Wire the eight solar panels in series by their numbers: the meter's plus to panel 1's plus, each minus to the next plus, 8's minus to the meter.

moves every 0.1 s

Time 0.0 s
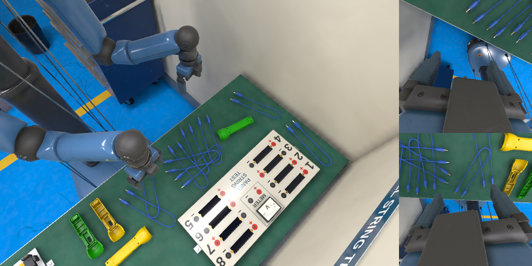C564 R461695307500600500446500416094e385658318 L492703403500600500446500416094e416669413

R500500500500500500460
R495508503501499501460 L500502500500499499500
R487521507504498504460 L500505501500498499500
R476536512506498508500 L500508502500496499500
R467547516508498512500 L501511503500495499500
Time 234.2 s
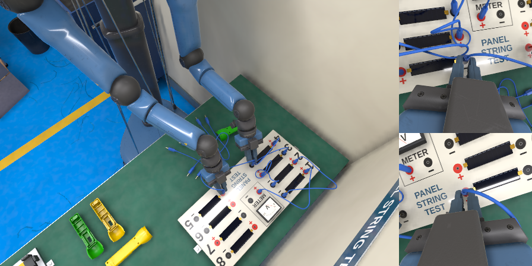C564 R523739304527586457416499446012e441666368 L554739333522581445408499461013e493694429

R500506501 L500506501500500500500
R500507501 L500507500
L500505500
hold
hold
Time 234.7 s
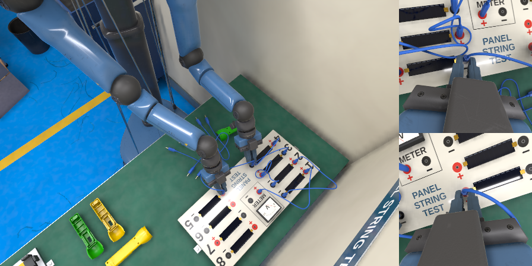C564 R523741304527586457416499446012e442665368 L554741333523581445408499461013e493694429

hold
R500507500 L500506500
R500511500501500500500 L500510500501500501500
R500511500 L501511500
R500512500502499501500 L501512500502500501500
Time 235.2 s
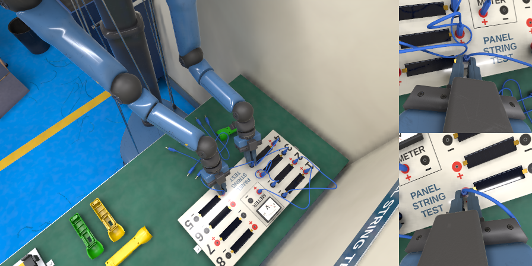C564 R523743304528586457416499445012e444663367 L554742333523580445408499461013e493693429

R500511501 L500510501
R499510501502500501500
L499509500
R499510500 L499510499
hold
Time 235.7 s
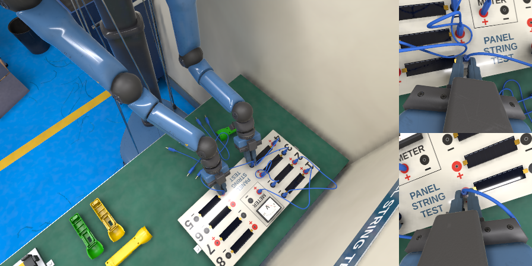C564 R523743304527586456416499446012e444662366 L554743333524580445408500461013e493694429

L500509500
R500505500 L500504500
R500500500501500500500 L500500500501500501500
L500499499
R500499500
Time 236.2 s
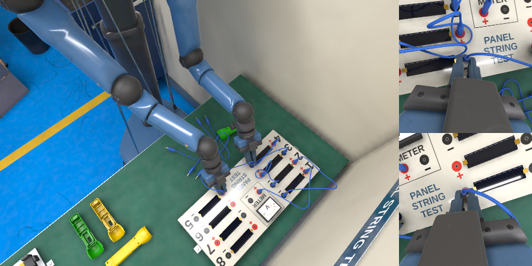C564 R523743304527586457416500446012e442665367 L554742333523581445408499461013e493694429

hold
hold
R500499500500500500515 L500499500500500500515
hold
hold
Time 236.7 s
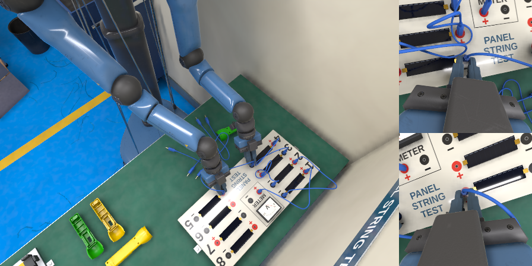C564 R523743304527586457416500446012e443664367 L554742333523581446408499461013e493694429

hold
hold
L500500500
R499500500500500500493 L500499501
R498494503 L498494504
R496486507 L496487509
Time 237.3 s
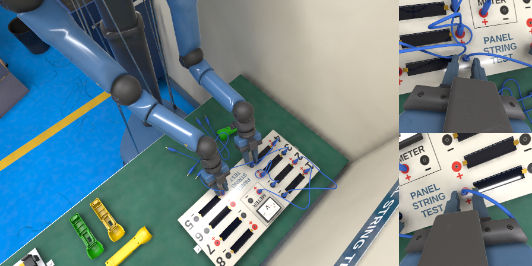C564 R523742304527586457416500446027e441666368 L554741333523581445408499461028e492694429

R493474512 L494477514
R490463515 L492467519
R489454517 L491460521
R489447518500499501500 L491456520
R490445518500498501500 L495453519500500498500
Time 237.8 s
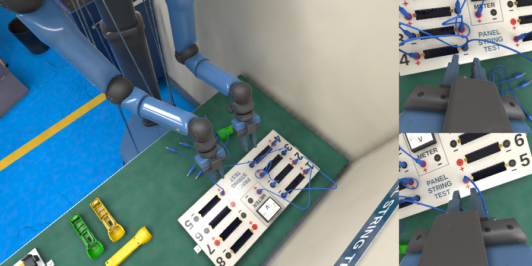C564 R518720312528586457416499445020e432676376 L550723343523581445408499461028e488694436

R492446518501495502500 L501451518500500496500
R498451518501489504500 L511450516501499490500
R504456518502482505500 L521448515501497484500
R508461519502475506500 L530446515500496479500
R510463519501470507500 L536445515500494476500
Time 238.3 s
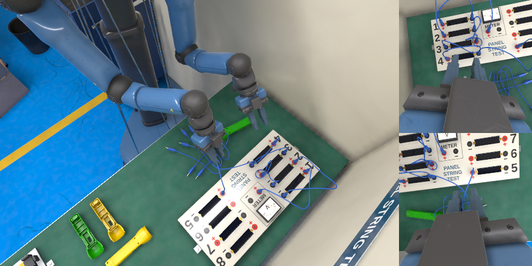C564 R517694322532589467434496425020e434675376 L558694353543573447412521458028e488694435

R511463519500467506500 L539445516500492474500
R511463519500466505500 L538446517501492475500
R509469516499470503500 L531453515502493479500
R506477512499477502500 L523465512501494484500
R503487507499487501500 L513481507500496491500
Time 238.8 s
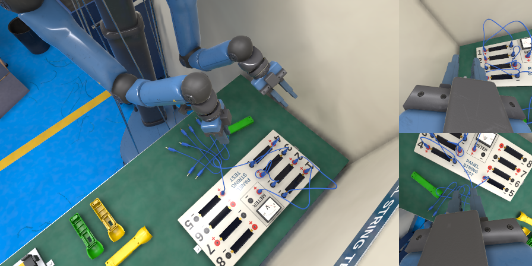C564 R522677332538592486486491401020e441667371 L576668361575549455434554448028e493694430

hold
L500499500
hold
hold
hold
R499502500 L500502500
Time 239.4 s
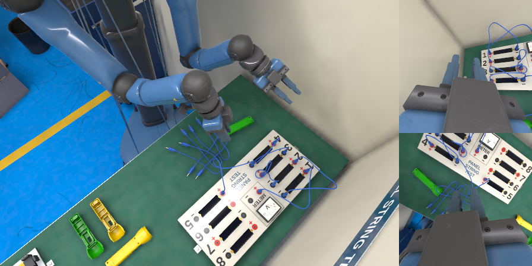C564 R523676332538592487489490401020e442667371 L577666361577547456436556447028e493694430

R499508500e500508500 L500508500e500508500
R500515500e500516500 L500516500e500517499
R500522500e500521500 L500522500e499521501
R500525500e498522501 L500525500e497521503
R500523500e499521501 L500523500e498520502
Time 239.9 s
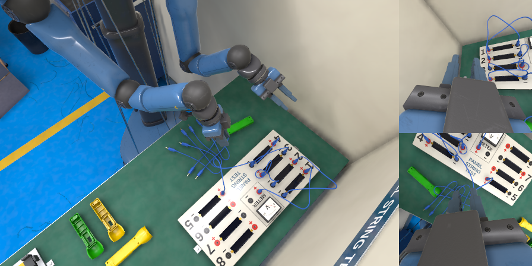C564 R522687332538592487489490401020e441676371 L577678361577547456436555447028e492702431

R500519501e500520500 L500519500e500520500
R500517501e501519500 L499517500e501520498
R500513500e502518499 L499513501e504520496
L500505500e504512496
R500501500
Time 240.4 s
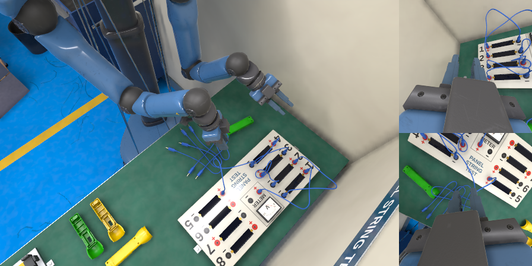C564 R523693332538591487489490401020e442685371 L577684361577547456436556447028e493712430

hold
hold
hold
R502503502501491502500 L508497507504497496500
R506507505502482505500 L517493514507495491500
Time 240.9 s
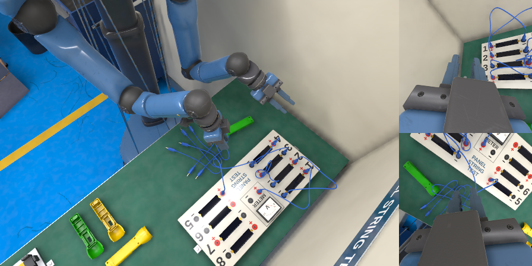C564 R523694333537592491499491400020e442684371 L579683363580545460440560448028e493711429

R509510507502473506500 L525488520511492487500
R511514509503467505500 L530485526514490485500
R511518510504467503500 L529484526514490485500
R511521510505470501500 L525486523514491487500
R511528510504478500500 L518489518511493491500
